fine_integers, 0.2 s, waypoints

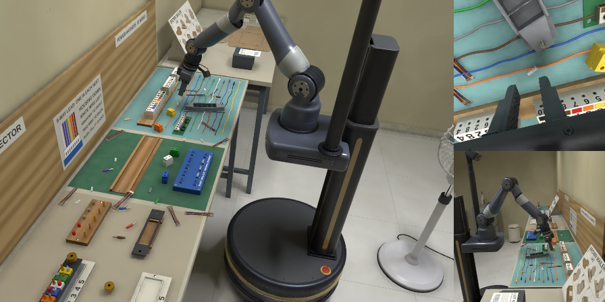R 575 -167 72, 26 -1 -97, 0 100 -1, 27. Base. Camera 172 1387 922, 9 -80 -59, -98 -17 8
57488,-16676,7155,59,28782,-97,2723,0,0,0

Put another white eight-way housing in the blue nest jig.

58151,-16502,6744,-871,28705,101,2722,0,4,0
